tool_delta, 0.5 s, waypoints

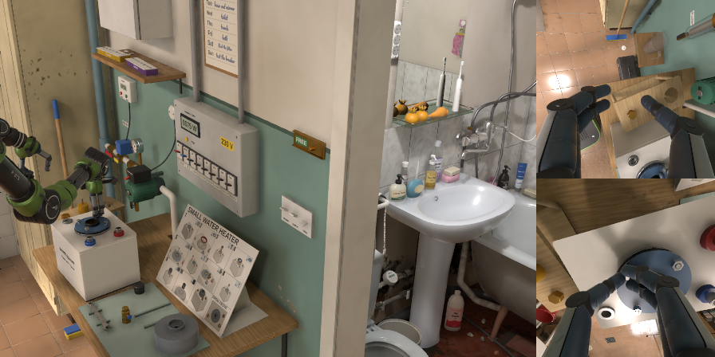R -607 971 1909, 1 100 -2, 49 -2 -87, 0, tips 0 -9 144, 12 3 145, -12 7 146. L -867 886 2090, 11 94 33, 91 -22 35, 42, tips 0 30 146, 12 -28 146, -12 -29 147. Base. Camera 1207, 0 40 92, 100 -1 0

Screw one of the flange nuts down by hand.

R500500497502500541512t500493501i500512502m500506501 L500500500500500500501t500500499i500500500m500500500 B500500500
